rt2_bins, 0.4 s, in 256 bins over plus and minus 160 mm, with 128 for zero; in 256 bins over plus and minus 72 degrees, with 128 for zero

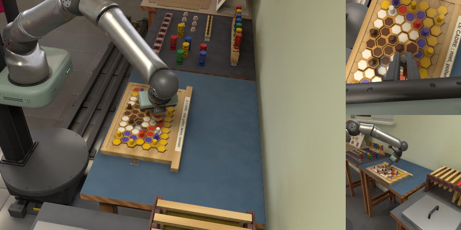R 565 -188 74, -20 52 -83, 92 39 1, 11. Base. Camera 700 -995 779, -7 74 -67, 99 14 6

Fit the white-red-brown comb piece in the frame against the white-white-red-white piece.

0 98 100 124 129 128 154 255 128 128 128
